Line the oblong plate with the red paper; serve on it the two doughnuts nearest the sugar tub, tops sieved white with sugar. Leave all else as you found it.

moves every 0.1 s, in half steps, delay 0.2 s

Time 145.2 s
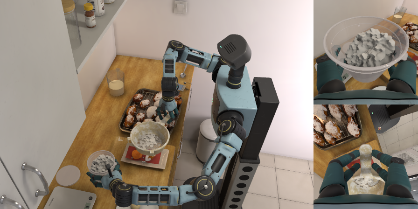C543 R513772515500600501581501441022t518481630i519519630m481523630r481478631e523719590 L441775439450541577584500554110t518563630i519436631m481441632r481560631e544757408

R512596501
R509502502
R505400504
R505494504
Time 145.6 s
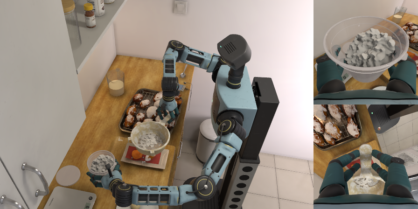C543 R513775515501600501581500441022t518481630i519519630m481523630r481478631e523720590 L441775439450541577584500554110t518563630i519436631m481441632r481560631e544757408

R512596504
R509502505
R506400505
R503494502
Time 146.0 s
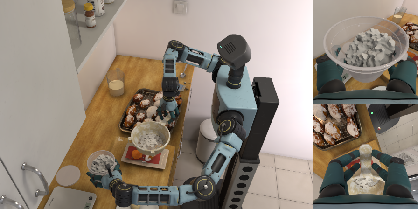C543 R513772515500600501581500441022t518481630i519519630m481523630r481478631e523719590 L441775439450541577584500554110t518563630i519436631m481441632r481560631e544757408

R512596501
R508502503
R506402505
R505496504
